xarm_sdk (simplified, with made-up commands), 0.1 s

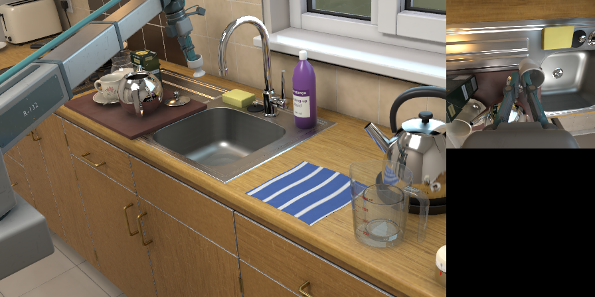R 909 393 1055, 18 -9 -98, -2 -100 9, 6. Camera -141 -1079 1615, 55 71 -45, 75 -65 -10
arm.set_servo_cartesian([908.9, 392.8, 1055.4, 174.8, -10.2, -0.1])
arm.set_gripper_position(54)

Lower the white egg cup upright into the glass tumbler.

arm.set_servo_cartesian([874.7, 351.3, 1076.8, 174.6, -9.2, -0.1])
arm.set_gripper_position(0)
